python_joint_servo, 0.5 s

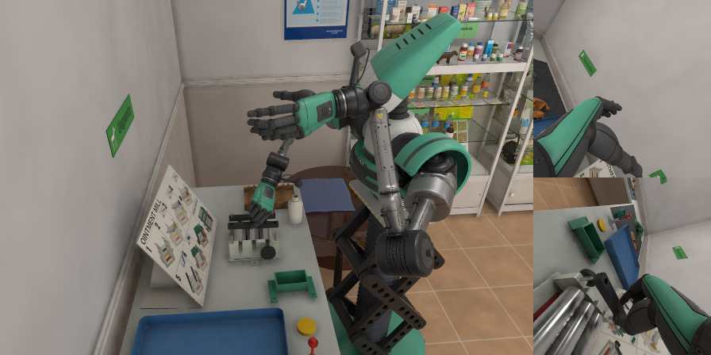R joints 37 57 -56 128 41 -46 -23, 436 -82 146, 57 -5 -82, 17 98 6, 5, tips 15 33 124, 16 61 125, 7 45 62, -10 43 56, -22 42 50. L joints 77 45 -16 127 43 -95 124, 460 195 672, 74 -66 -11, -66 -75 4, 96, tips 15 12 123, 21 -106 124, 4 -106 125, -13 -107 122, -28 -104 102. Torso joints 334. Base. Camera 667 940 986, -22 -81 -53, -96 28 -2
right.servo_j([0.642, 0.992, -0.969, 2.236, 0.718, -0.798, -0.405])
right.gripper.move(0.005)
right.move_thumb(0.015, 0.033, 0.124)
right.move_index(0.016, 0.061, 0.125)
right.move_middle(0.007, 0.045, 0.062)
right.move_ring(-0.010, 0.043, 0.056)
right.move_little(-0.022, 0.042, 0.050)
left.servo_j([1.338, 0.794, -0.283, 2.215, 0.748, -1.658, 2.163])
left.gripper.move(0.096)
left.move_thumb(0.015, 0.012, 0.123)
left.move_index(0.021, -0.106, 0.124)
left.move_middle(0.004, -0.106, 0.125)
left.move_ring(-0.013, -0.107, 0.122)
left.move_little(-0.028, -0.104, 0.102)
torso.move(0.334)
base.move(0.000, 0.000, 0.000)

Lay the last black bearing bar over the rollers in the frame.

right.servo_j([0.633, 0.916, -0.996, 2.196, 0.642, -0.817, -0.391])
right.gripper.move(0.000)
right.move_thumb(0.016, 0.042, 0.121)
right.move_index(0.017, 0.053, 0.122)
right.move_little(-0.021, 0.041, 0.051)
left.servo_j([1.336, 0.795, -0.281, 2.215, 0.749, -1.656, 2.163])
